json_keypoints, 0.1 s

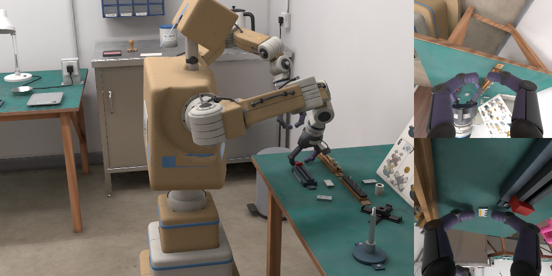R 410 86 5, -14 36 -92, -93 -36 0, 27, tips 0 -22 130, 0 21 130. L 431 232 81, 14 -37 -92, 93 37 0, 13, tips 0 15 130, 0 -15 131. Base. Camera -156 -1520 729, 14 93 -35, 99 -16 -2
{"right": {"points": [427.6, 41.9, 115.3, 432.3, 94.1, 4.8, 388.2, 77.0, 4.9], "thumb": [0.0, -22.4, 129.7], "index": [0.0, 21.5, 130.3]}, "left": {"points": [414.0, 276.0, 190.6, 446.9, 237.7, 80.5, 415.7, 225.4, 80.6], "thumb": [0.0, 15.3, 129.8], "index": [0.0, -14.8, 130.7]}, "base": [0.0, 0.0, 0.000]}

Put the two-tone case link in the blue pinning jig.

{"right": {"points": [427.4, 42.1, 113.7, 432.2, 94.2, 3.2, 388.0, 77.1, 3.3], "thumb": [0.0, -23.0, 129.6], "index": [0.0, 21.6, 130.2]}, "left": {"points": [414.1, 276.3, 190.5, 447.0, 237.8, 80.5, 415.6, 225.5, 80.6], "thumb": [0.0, 15.2, 129.8], "index": [0.0, -15.5, 130.8]}, "base": [0.1, -0.1, 0.000]}
